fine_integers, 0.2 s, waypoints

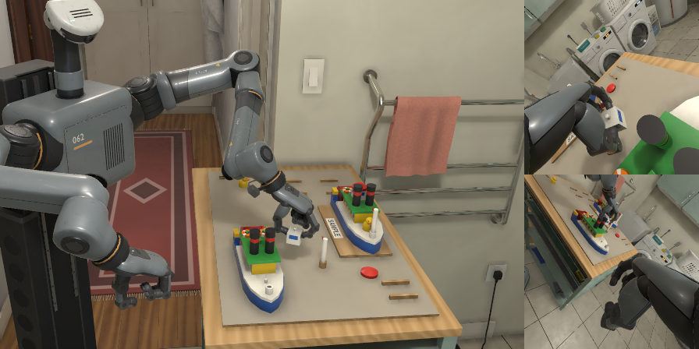R 501 -300 1052, 0 0 -100, 50 87 0, 18, tips 17 22 108, 26 70 109, 6 44 75, -13 41 67. L 585 175 974, 1 1 -100, -92 -39 -1, 16, tips 17 -24 107, 26 -68 109, 6 -45 64, -13 -42 57. Base. Camera 1059 -956 1711, -41 81 -42, 88 47 4
50076,-29998,105183,8114,30310,34,1800,1696,2229,10802,2605,6984,10916,560,4373,7468,-1314,4063,6669,58547,17508,97423,-26015,17316,26,1649,1704,-2369,10734,2590,-6822,10911,560,-4513,6364,-1348,-4204,5666,0,0,0

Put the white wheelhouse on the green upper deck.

50024,-30024,105208,8114,30305,38,1856,1686,2198,10807,2614,6941,10906,560,4375,7478,-1334,4081,6610,55924,18617,99109,-26887,15931,42,144,1831,-3039,10527,2491,-6006,10615,560,-4521,6364,-1325,-4125,5710,2,0,-2
